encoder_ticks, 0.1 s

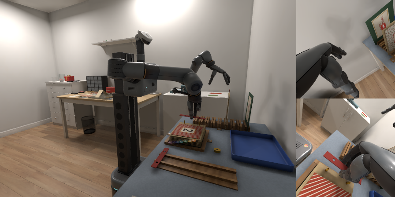R joints 59 86 -61 113 125 -61 -60, 492 -221 86, -1 1 -100, -2 100 1, 15, tips 17 30 123, 25 63 124, 6 61 125, -13 42 56. L joints 52 50 -30 117 47 -99 54, 598 154 233, 0 0 -100, -100 0 0, 96, tips 17 13 122, 29 -106 123, 6 -107 125, -18 -107 121. Torso joints 577. Base. Camera 655 -1052 348, -46 87 -19, 89 46 -3
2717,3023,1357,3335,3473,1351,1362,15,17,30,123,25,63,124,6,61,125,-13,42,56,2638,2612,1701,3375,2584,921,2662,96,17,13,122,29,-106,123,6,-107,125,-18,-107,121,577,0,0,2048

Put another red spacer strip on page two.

2719,3023,1356,3336,3468,1349,1366,0,18,42,120,24,57,123,6,56,122,-13,42,57,2638,2612,1701,3374,2584,921,2662,96,17,13,122,29,-106,123,6,-107,125,-18,-107,121,577,0,0,2048
